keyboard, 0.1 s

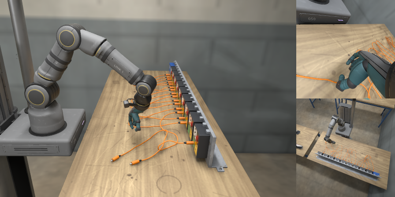R -42 508 836, 5 95 -31, -38 31 87, 22, tips 13 15 91, 13 63 92, 5 37 63. Base. Camera 1422, 1 40 92, 100 -3 0

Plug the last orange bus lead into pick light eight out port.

> a10 r6 s18 k1 q7 j5
